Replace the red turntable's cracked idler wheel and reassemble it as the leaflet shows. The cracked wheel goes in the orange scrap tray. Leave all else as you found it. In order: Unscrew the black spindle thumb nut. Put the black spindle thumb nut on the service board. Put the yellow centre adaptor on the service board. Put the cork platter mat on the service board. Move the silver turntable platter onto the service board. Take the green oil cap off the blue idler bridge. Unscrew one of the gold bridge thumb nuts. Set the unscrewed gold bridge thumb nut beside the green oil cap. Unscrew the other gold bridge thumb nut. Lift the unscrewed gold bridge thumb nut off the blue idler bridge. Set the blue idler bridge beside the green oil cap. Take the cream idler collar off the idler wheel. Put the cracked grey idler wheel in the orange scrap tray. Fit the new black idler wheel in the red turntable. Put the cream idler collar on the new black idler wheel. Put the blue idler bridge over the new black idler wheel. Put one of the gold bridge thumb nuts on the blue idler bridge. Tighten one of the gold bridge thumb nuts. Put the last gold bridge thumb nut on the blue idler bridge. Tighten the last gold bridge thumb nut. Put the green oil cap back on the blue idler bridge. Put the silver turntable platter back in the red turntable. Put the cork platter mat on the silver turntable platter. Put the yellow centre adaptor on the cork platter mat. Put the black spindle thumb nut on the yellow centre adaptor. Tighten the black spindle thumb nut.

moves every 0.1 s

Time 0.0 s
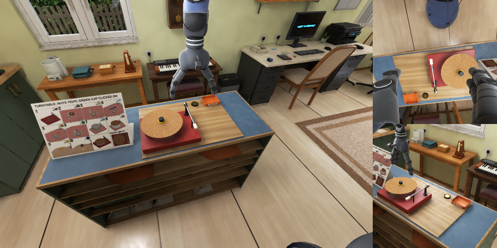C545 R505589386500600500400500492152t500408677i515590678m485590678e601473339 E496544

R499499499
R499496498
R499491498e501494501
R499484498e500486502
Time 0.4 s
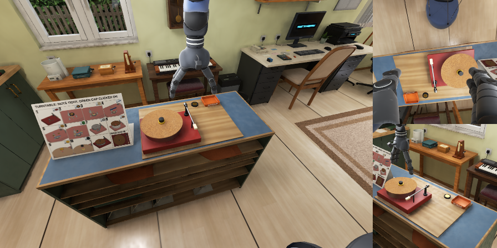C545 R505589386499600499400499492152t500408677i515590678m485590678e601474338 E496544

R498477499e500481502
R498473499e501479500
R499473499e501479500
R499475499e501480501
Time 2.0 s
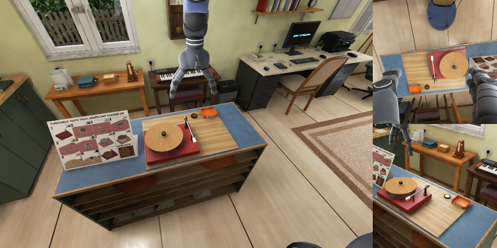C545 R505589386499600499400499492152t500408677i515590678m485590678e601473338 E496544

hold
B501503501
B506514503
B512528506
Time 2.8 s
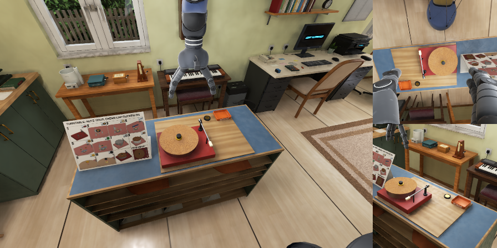C545 R506589385501600499400500492152t500408677i515590678m485590678e605473337 E496544

hold
hold
hold
hold
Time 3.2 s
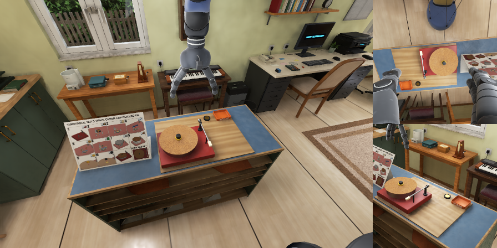C545 R505588386499600500400499492152t500408677i515590678m485590678e600473339 E496544

hold
hold
hold
hold
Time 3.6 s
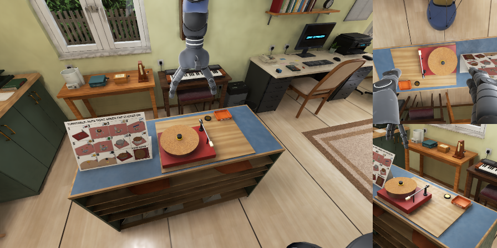C545 R505589386500600499400500492152t500408677i515590678m485590678e602473338 E496544

hold
hold
E498501
E493505
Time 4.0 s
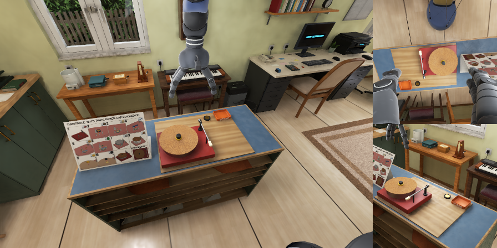C545 R504589386499600499400499492152t500408677i515590678m485590678e600473339 E495544

E489508
hold
hold
hold
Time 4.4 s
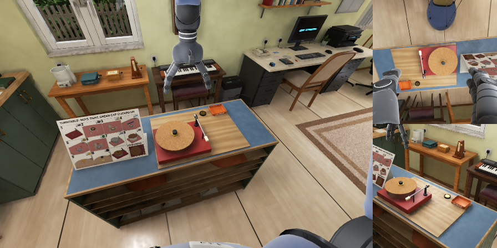C547 R499588386500600499401499488152t500408677i515590678m485590678e597473343 E493546

hold
hold
hold
hold
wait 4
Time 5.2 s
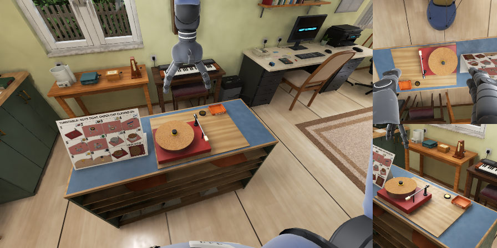C547 R499588386500600499401499488152t500408677i515590678m485590678e596473343 E493546

hold
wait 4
R495509503500492500500t500505500i500495500m500495500
R491521508501484500500t500512500i500488500m500488500
R486535514501474500500t500511500i500489500m500489500
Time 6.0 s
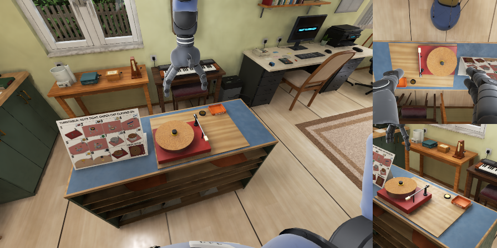C547 R496594389499600500404499473141t500417677i515581679m485581679e594474345 E493546

R483545517501467500500t500510499i500490499m500490499e475517520
R481550517501464500500t500507499i500489499m500489499e472519521
R481551514501463500500t500506500i500489500m500489500e473522521
R483553511501463500500t500506500i500488500m500488500e473524521
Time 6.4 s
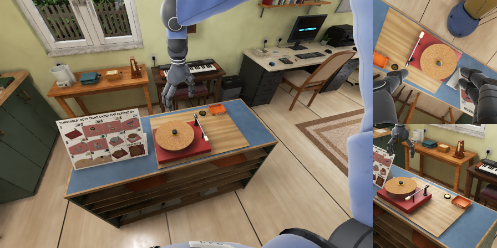C547 R489616396500600499431499428119t500426677i515568678m485568678e582482354 E493546

R484554509501463501500t500507500i500487500m500487500e473525520
R483556507501462501500t500508500i500488500m500488500e472527520
R483557505501462500500t500508500i500488500m500488500e470529519
R484558503501463500500t500509500i500488499m500488499e469529517
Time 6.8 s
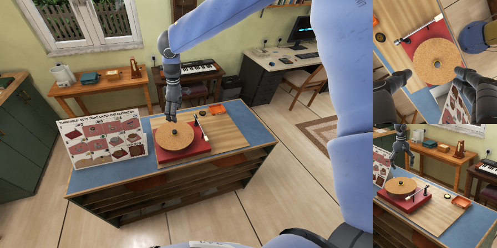C547 R483640399500600499479499402094t500436677i515553678m485553678e569492362 E493546

R485557500501464501500t500509500i500488494m500488494e472531516
R488547498501470501500t500510500i500488488m500488488e486537517
R491533497501479501500t500510500i500487484m500487484e500540516
R496518497501489500500t500510498i500489488m500489488e504529511
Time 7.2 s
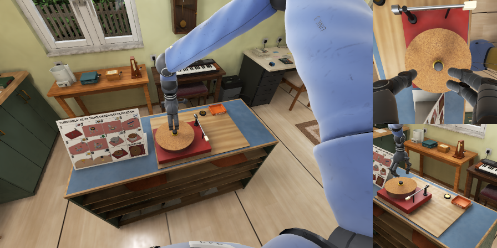C547 R479659399500600499518499402064t500448677i515535663m485535663e563505368 E493546

R499506497501496500500t500512491i500497494m500497494
Rt500512486i500498499m500498499
Rt500512485i500498500m500498500
Rt500510493i500498499m500498499
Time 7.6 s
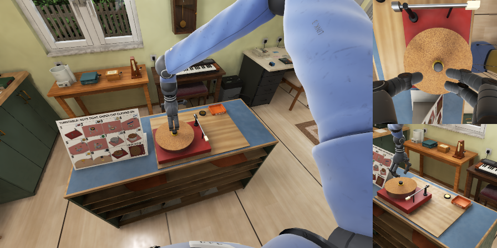C547 R478659399500600500519500402044t500465661i515531660m485531660e563508369 E493546

Rt500506501i500492497m500492497
R499499499t500497502i500499500m500499500
R498498499t500499497
Rt500500496
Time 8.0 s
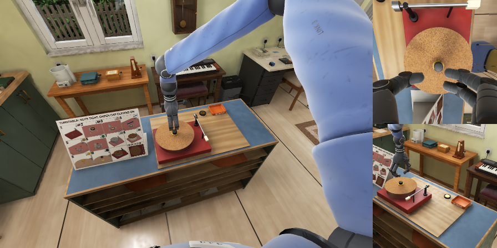C547 R478659399500600500519500402040t500466661i515528660m485528660e563508369 E493546

R498498498t500503497
Rt500504499i500499500m500499500
Rt500501500i500501500m500501500
R499499499500505500500e505510503
